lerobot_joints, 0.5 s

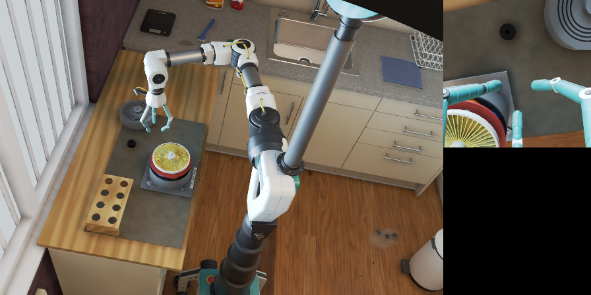R joints 78 88 -81 103 -89 87 -25, 397 -451 151, -2 5 -100, -77 -64 -1, 50, tips 0 -32 199, 27 15 200, -27 16 200. Torso joints 481. Base. Camera 388 828 1610, -14 -62 -77, -99 5 14
{"j1.pos": 77.8, "j2.pos": 87.6, "j3.pos": -81.4, "j4.pos": 103.1, "j5.pos": -88.9, "j6.pos": 87.0, "j7.pos": -24.7, "grip.pos": 28, "thumb_x.pos": 0.0, "thumb_y.pos": -31.6, "thumb_z.pos": 199.5, "index_x.pos": 26.9, "index_y.pos": 15.2, "index_z.pos": 199.8, "middle_x.pos": -26.6, "middle_y.pos": 15.9, "middle_z.pos": 199.6, "t1.pos": 480.5, "forward.pos": 0.0, "left.pos": 0.0, "turn_left.pos": 0.0}

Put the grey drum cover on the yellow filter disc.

{"j1.pos": 80.1, "j2.pos": 80.7, "j3.pos": -89.1, "j4.pos": 72.5, "j5.pos": -85.3, "j6.pos": 83.5, "j7.pos": -48.8, "grip.pos": 29, "thumb_x.pos": 0.0, "thumb_y.pos": -31.8, "thumb_z.pos": 199.5, "index_x.pos": 27.3, "index_y.pos": 15.3, "index_z.pos": 199.9, "middle_x.pos": -26.8, "middle_y.pos": 16.1, "middle_z.pos": 199.7, "t1.pos": 479.8, "forward.pos": 0.0, "left.pos": 0.0, "turn_left.pos": 0.0}
